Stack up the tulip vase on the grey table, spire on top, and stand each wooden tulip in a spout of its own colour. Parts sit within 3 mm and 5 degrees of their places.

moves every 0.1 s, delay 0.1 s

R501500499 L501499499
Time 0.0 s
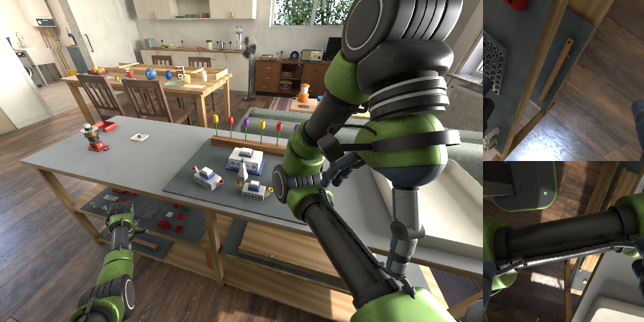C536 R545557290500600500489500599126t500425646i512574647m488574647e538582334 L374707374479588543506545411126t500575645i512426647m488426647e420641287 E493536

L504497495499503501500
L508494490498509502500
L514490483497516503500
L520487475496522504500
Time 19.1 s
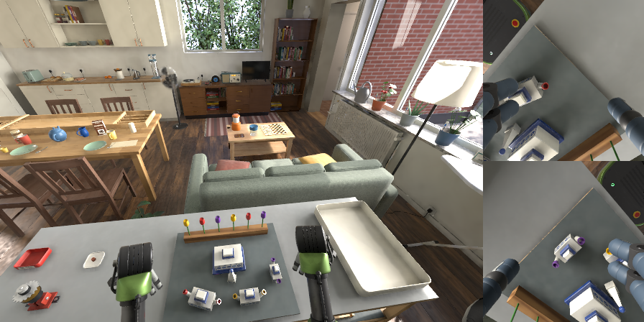C536 R561679334500600500445500417084t500449645i512550646m488550646e555666245 L422679318500600500427500569085t500552645i512450646m488450647e445666232 E493536

E507524
E515554
E522579
E524587
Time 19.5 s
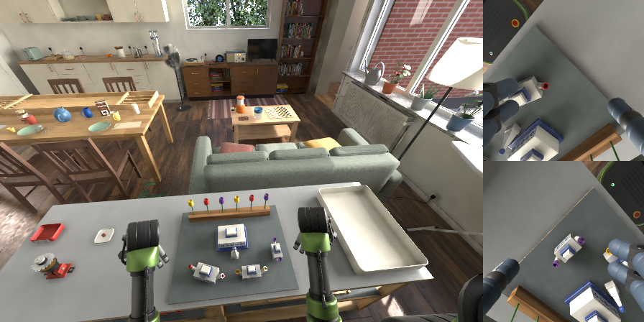C546 R566674333500600500441500419084t500449645i512550646m488550646e556661243 L426674323500600500431500572085t500552645i512450646m488450647e446661236 E496546

E519571
hold
hold
hold
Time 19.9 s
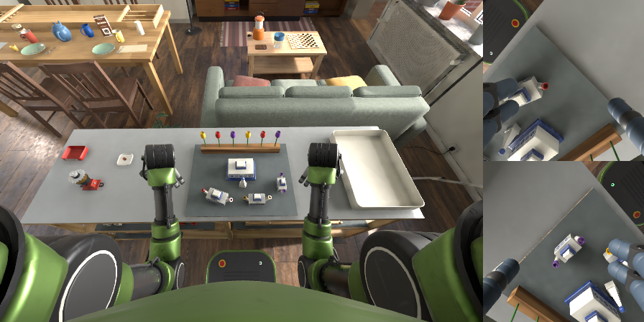C560 R573669332500600500436500423084t500449645i512550646m488550646e557656243 L433669331500600500436500577085t500552645i512450646m488450647e447656243 E500560

hold
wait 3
R489503498500499500500t500496500i500504500m500504500 L493504500500501500500
R477507498 L485510502500503500500
R461512498500497500500 L477520504500506500500
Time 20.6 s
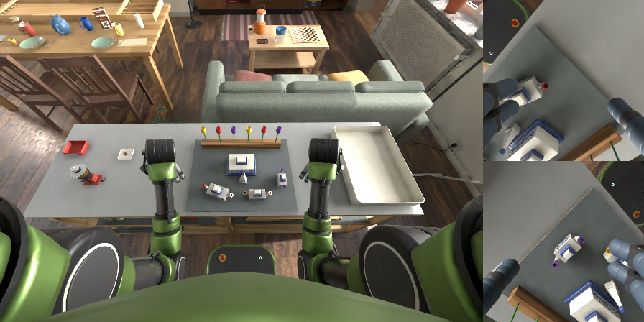C560 R571669332500600500436500423088t500447645i512552647m488552647e557656242 L432669332500600500436500577085t500552645i512450646m488450647e447656243 E500560

R450516498500496500500 L472528505500509500500
R442519497500495500500 L473534505500510500500
R438520497500494500500 L476534505501509500500
R436521497500494501500 L481530504501507500500
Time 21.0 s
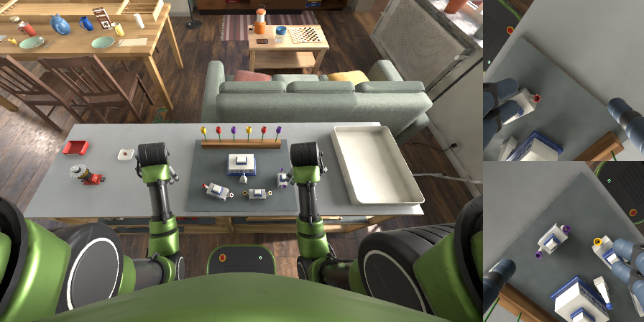C560 R555674331501600500439501420092t500445645i512554647m488554647e557656240 L424679334500600499444501583085t500552645i512450646m488450647e447656241 E500560

R436521498500493501500 L487523502501505500500
R436522498500493501500 L493514501
R436522498500493501500 L497506500
R436522497500493501500
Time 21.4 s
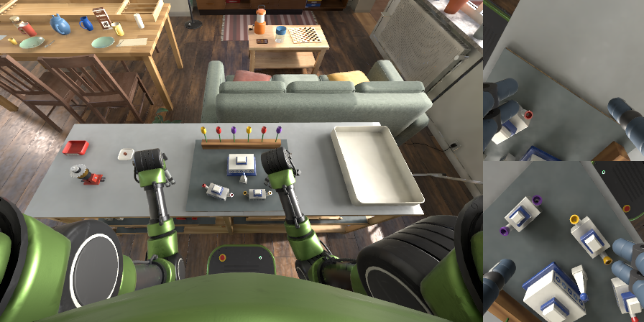C560 R533682331501600500446500416092t500445645i512554647m488554647e557656243 L419686335501600500449501586085t500552645i512450646m488450647e447656240 E500560

R436522497500493501500
R436522497500492501500
R437523497500492501500
R437523497500493501500
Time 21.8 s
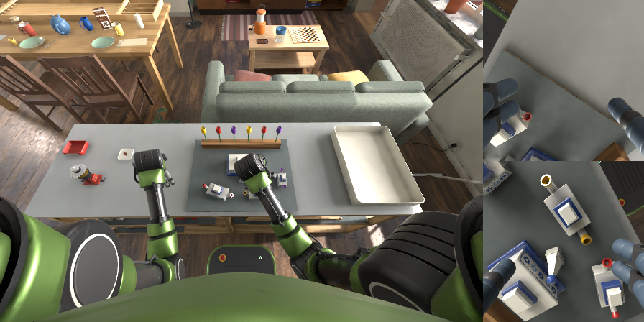C560 R512689331501600500453500412092t500445645i512554647m488554647e552655248 L419686335501600500449500586085t500552645i512450646m488450647e447656239 E500560

R437524497500493501500
R437524497500493501500
R439525497500494500500
R442525498500494500500
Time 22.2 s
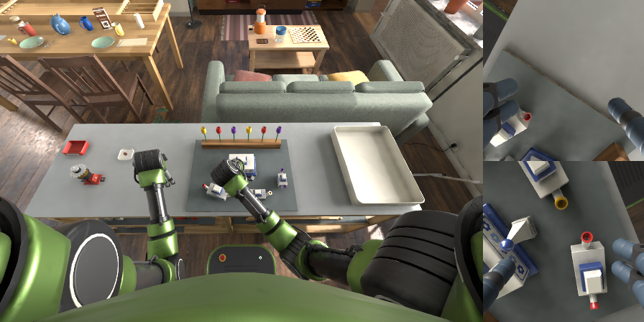C560 R491698330501600500460500408092t500445645i512554647m488554647e543654255 L419686335501600500449500586085t500552645i512450646m488450647e447656239 E500560

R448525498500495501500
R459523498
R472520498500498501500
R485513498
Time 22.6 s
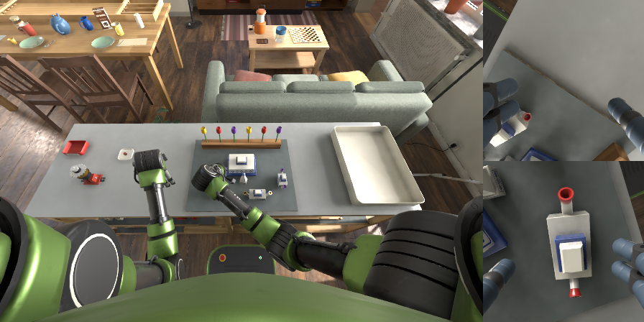C560 R474706330501600500465500406092t500445645i512554647m488554647e535651259 L419686335501600500449500586085t500552645i512450646m488450647e448656239 E500560

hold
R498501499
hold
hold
